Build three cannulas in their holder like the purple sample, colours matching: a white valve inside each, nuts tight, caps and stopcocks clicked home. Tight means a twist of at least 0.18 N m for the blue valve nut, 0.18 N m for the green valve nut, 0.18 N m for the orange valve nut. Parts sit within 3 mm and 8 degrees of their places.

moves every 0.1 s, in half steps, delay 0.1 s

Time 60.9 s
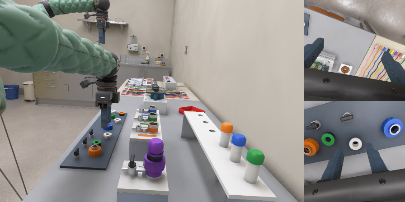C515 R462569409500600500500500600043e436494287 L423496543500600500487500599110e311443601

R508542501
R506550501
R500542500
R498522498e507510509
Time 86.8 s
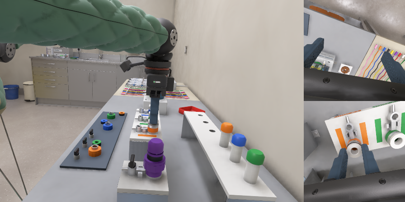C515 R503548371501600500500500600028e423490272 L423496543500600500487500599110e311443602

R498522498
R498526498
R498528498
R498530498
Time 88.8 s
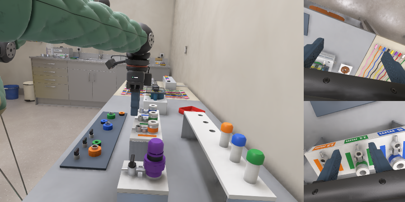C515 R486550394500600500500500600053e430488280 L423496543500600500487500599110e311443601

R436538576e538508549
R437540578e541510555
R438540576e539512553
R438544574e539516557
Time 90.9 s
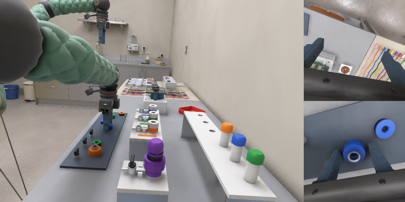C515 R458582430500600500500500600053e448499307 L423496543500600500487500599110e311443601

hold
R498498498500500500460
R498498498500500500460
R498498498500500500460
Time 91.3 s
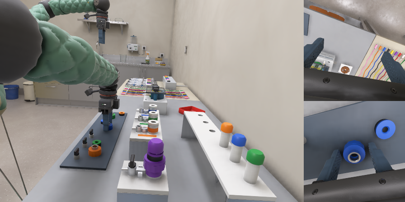C515 R458582430500600500500500600040e448499307 L423496543500600500487500599110e311443601

R500496498500500500490
R500492498500500500490
R506472495500500500490
R513448491
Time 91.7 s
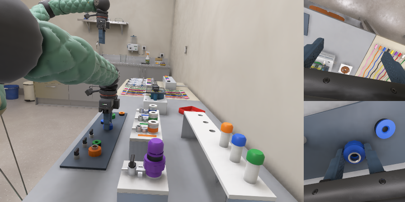C515 R459581430500600500500500600037e448498307 L423496543500600500487500599110e311443601

R533424483
R550412476
R565412468e489464485
R573416466e489466485
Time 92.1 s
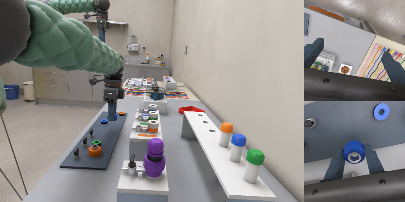C515 R467565426500600500500500600037e445491303 L423496543500600500487500599110e311443601

R579422463e491474491
R583428461e491478491
R587432460
R587442460
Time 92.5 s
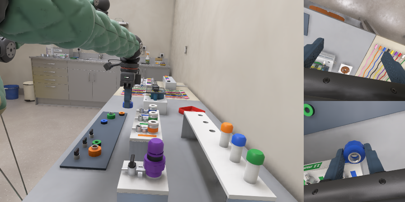C515 R484550419499600500500500600037e442485300 L423496543500600500487500599110e311443601

R585458461
R577476463
R552502473
R527520486
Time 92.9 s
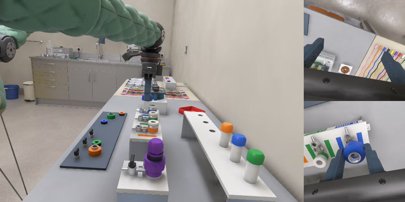C515 R501543412499600500500500600037e442485299 L423496543500600500487500599110e311443602

R509518493
hold
R498498498
hold
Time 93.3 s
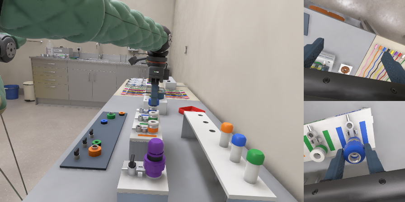C515 R504546410500600500500500600037e442486300 L423496543500600500487500599110e310443602

hold
R498500498
R496502498
R496506498
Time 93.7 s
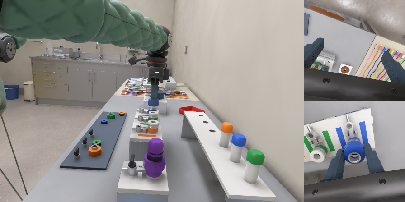C515 R503547411500600500500500600037e442487300 L423496543500600500487500599110e310443602

R498508498e505504508
R498510498
R498508498
R498510498
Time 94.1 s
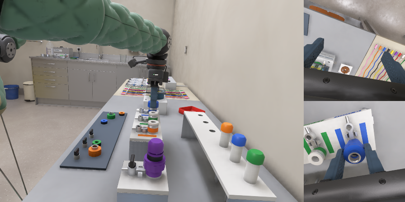C515 R503549411500600500500500600037e442487300 L423496543500600500487500599110e310443602

R500508498
R498498498
hold
hold
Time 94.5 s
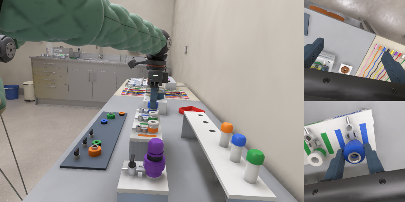C515 R503549411500600500500500600037e442487300 L423496543500600500487500599110e311443601

hold
hold
hold
R500498496500544500500
R500498496500590500500
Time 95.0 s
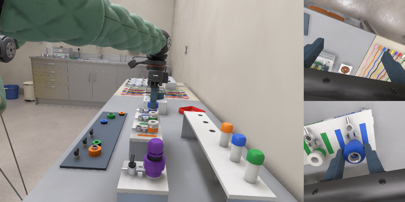C515 R503549411500600500512500599037e442487300 L423496543500600500487500599110e310443602

R498498498500610500500e503488510
R498498498500612498500
R498498498500612498500
R498498498500616500500
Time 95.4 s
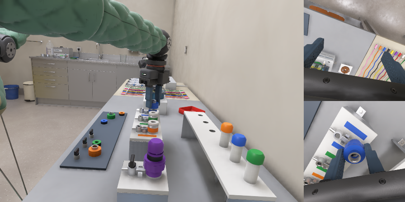C515 R503549411500600500579500561037e442484300 L423496543500600500487500599110e310443602

R498498498500614500500e505490514
R498498498500614500500
R498498498500612500500
R498498498500614500500e503488512
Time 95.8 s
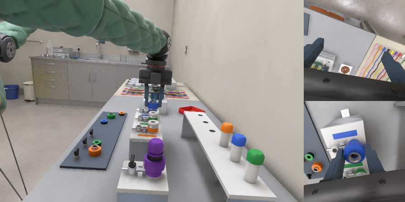C515 R503549411500600500600500493037e442482300 L423496543500600500487500599110e311443602

R498498498500612500500
R498498498500614500500
R498498498500612500500e503488512
R498498498500614500500
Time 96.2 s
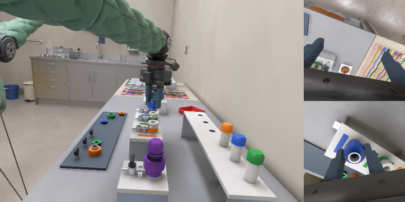C515 R503549411500600500556500417037e441478301 L423496543500600500487500599110e310443602

R496498498500614500500
R496498498500614500500e503486514
R496498498500614500500
R496498498500614500500
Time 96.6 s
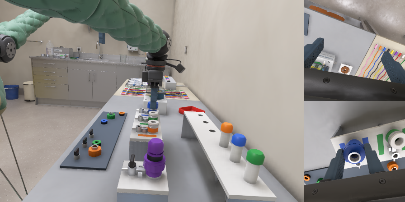C515 R503549410500600500479500402037e440474302 L423496543500600500487500599110e310443602

R496498498500616500500e504482518
R496498498500612500500
R496498500500612500500
R496498500502614502500e504484518
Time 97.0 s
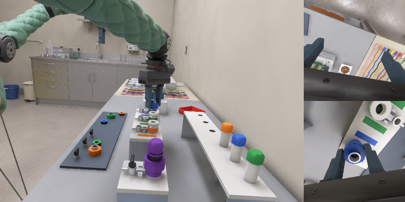C515 R503549410500600499420500440037e440470303 L423496543500600500487500599110e310443602

R498498498502614500500
R498498498500606500500
R498498498500568500500
R498498498500526500500
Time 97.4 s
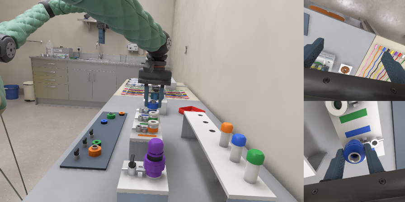C515 R503549410500600500401500516037e439465305 L423496543500600500487500599110e310443602

hold
hold
R498498498500500500510
hold
